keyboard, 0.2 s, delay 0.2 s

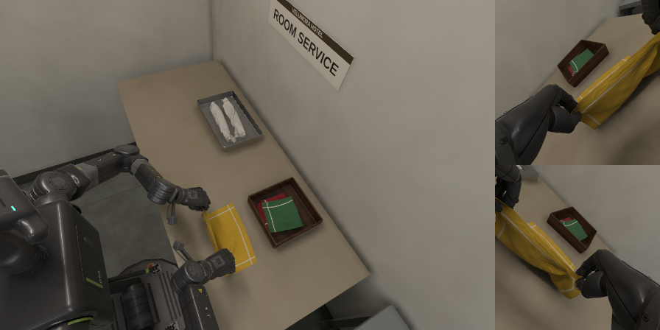R -17 936 213, 6 100 3, 80 -7 60, 0, tips 9 51 119, 18 53 124, 3 56 126, -12 49 122, -27 52 110. L -112 949 421, 6 100 4, -96 7 -28, 0, tips 15 -51 120, 18 -58 126, 4 -52 124, -13 -50 122, -28 -51 109. Base. Camera 1875, 7 82 56, 100 -8 0

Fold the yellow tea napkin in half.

R> d18 f10 w9 k2 j4 L> d16 f9 w8 k2 j4
